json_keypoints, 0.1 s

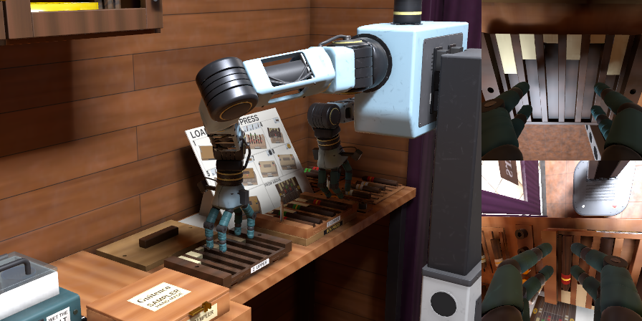R 282 -133 81, -8 -24 -97, -1 97 -24, 24, tips 19 -20 131, 19 20 131, -19 20 131, -19 -20 131. L 334 284 60, 0 0 -100, -1 -100 0, 86, tips 19 51 131, 19 -51 131, -19 -51 131, -19 52 131. Base. Camera -542 1417 617, 58 -78 -25, -80 -60 -1
{"right": {"points": [292.1, -103.9, 197.5, 282.5, -154.5, 86.8, 281.9, -111.5, 76.1], "thumb": [18.6, -20.5, 130.9], "index": [18.6, 20.0, 130.8], "middle": [-18.6, 20.1, 131.3], "ring": [-18.6, -20.1, 131.1]}, "left": {"points": [334.0, 283.3, 180.5, 333.6, 230.6, 60.3, 334.2, 336.9, 60.6], "thumb": [18.5, 51.1, 130.9], "index": [18.6, -51.4, 131.2], "middle": [-18.6, -51.5, 131.0], "ring": [-18.6, 51.6, 131.0]}, "base": [0.0, 0.0, 0.000]}

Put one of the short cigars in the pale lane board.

{"right": {"points": [292.9, -103.6, 200.1, 282.7, -154.5, 89.6, 282.1, -111.3, 78.7], "thumb": [18.6, -20.8, 130.9], "index": [18.6, 20.3, 130.8], "middle": [-18.6, 20.2, 131.4], "ring": [-18.6, -19.3, 131.1]}, "left": {"points": [334.0, 283.2, 180.5, 333.7, 230.6, 60.3, 334.3, 336.9, 60.8], "thumb": [18.5, 51.6, 130.9], "index": [18.6, -52.1, 131.2], "middle": [-18.6, -51.4, 130.6], "ring": [-18.6, 51.3, 131.0]}, "base": [-0.2, 0.1, 0.000]}
